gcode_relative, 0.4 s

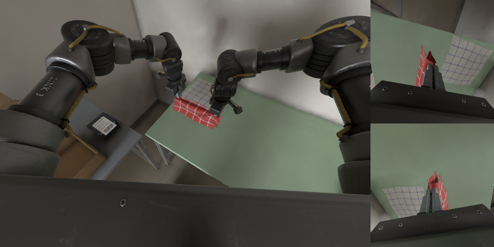R 521 -138 981, 15 -8 -99, -86 49 -17, 3. L 636 67 981, 15 -8 -98, 86 -49 18, 3. Base. Head 3 58. Camera 119 4 1514, 53 3 -85, 5 -100 0

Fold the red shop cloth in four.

T1 G91 G1 X9.3 Y-46.8 Z-19.3 A-1.9 B-3.7 C0.1 S0.0
T2 G91 G1 X9.6 Y-46.7 Z-18.8 A-1.9 B-3.6 C0.1 S0.0
